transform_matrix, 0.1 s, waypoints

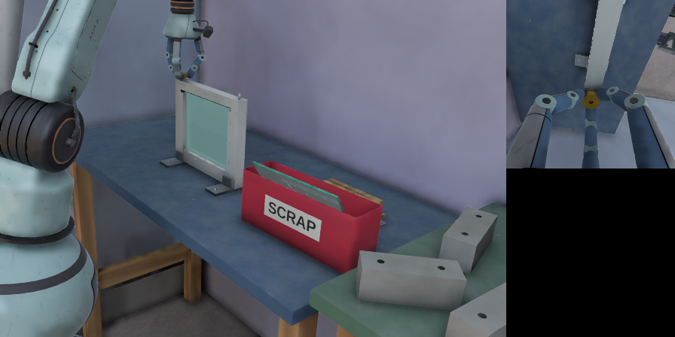R 346 384 239, 0 1 -100, -100 10 0, 21, tips 0 -19 146, 18 9 146, -15 9 147. Base. Camera -85 -907 512, 42 83 -36, 90 -43 5
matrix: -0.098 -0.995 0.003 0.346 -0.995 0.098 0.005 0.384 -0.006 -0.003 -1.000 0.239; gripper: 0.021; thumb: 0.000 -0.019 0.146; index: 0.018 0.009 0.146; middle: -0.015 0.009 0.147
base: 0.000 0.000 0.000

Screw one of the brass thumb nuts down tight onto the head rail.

matrix: -0.357 -0.934 0.005 0.346 -0.934 0.357 0.004 0.383 -0.006 -0.003 -1.000 0.239; gripper: 0.006; thumb: 0.000 -0.008 0.142; index: 0.004 0.003 0.139; middle: -0.002 0.001 0.139
base: 0.000 0.000 0.001
